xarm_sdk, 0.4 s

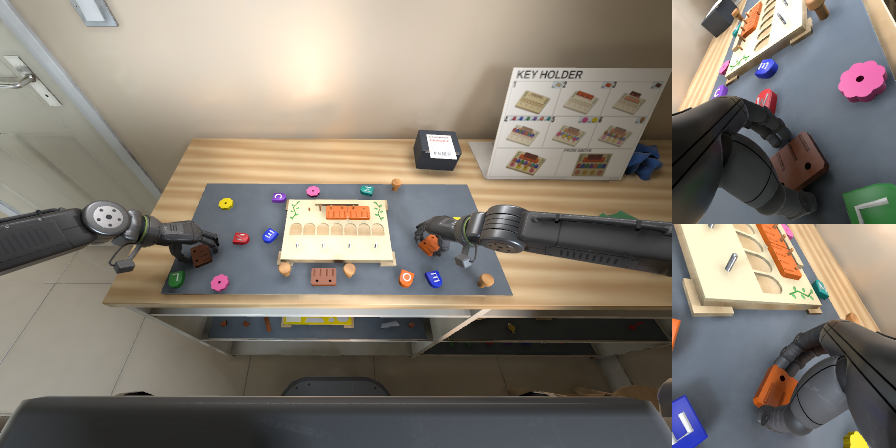R 451 -229 24, 0 0 -100, 81 59 0, 36, tips 13 15 104, 20 64 105, 6 64 105, -8 34 54, -18 33 48. L 430 333 22, 0 0 -100, -47 88 0, 54, tips 13 -6 105, 20 -73 105, 6 -72 105, -9 -34 55, -18 -32 50. Base. Head 0 54. Camera 126 0 565, 59 0 -81, 0 -100 0
right.set_servo_cartesian([451.1, -228.6, 24.3, 180.0, -0.1, 126.0])
right.set_gripper_position(380)
right.move_thumb(12.9, 15.4, 104.2)
right.move_index(20.0, 63.8, 105.2)
right.move_middle(5.5, 64.1, 105.0)
right.move_ring(-8.3, 33.7, 53.6)
right.move_little(-17.7, 33.1, 48.2)
left.set_servo_cartesian([430.2, 333.0, 21.6, -179.8, 0.1, -152.0])
left.set_gripper_position(571)
left.move_thumb(12.6, -5.9, 104.5)
left.move_index(20.0, -72.6, 105.4)
left.move_middle(5.7, -72.5, 105.4)
left.move_ring(-8.5, -34.3, 55.1)
left.move_little(-18.0, -32.3, 49.8)
base.move(0.0, 0.0, 0.0)
head.move(0.1, 53.9)

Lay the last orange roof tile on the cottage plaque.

right.set_servo_cartesian([457.6, -209.6, 60.3, 180.0, -0.1, 124.0])
right.set_gripper_position(220)
right.move_thumb(14.0, 37.2, 99.2)
right.move_index(19.0, 50.9, 103.2)
right.move_middle(4.4, 52.2, 102.1)
right.move_ring(-8.2, 33.7, 50.8)
right.move_little(-17.5, 33.1, 45.2)
left.set_servo_cartesian([430.0, 333.1, 21.8, -179.7, 0.1, -152.0])
left.set_gripper_position(577)
left.move_thumb(12.8, -5.7, 104.5)
left.move_index(19.9, -73.0, 105.4)
left.move_middle(5.6, -72.2, 105.0)
left.move_ring(-8.6, -34.3, 54.3)
left.move_little(-17.7, -32.6, 49.2)
base.move(0.0, 0.1, 0.0)
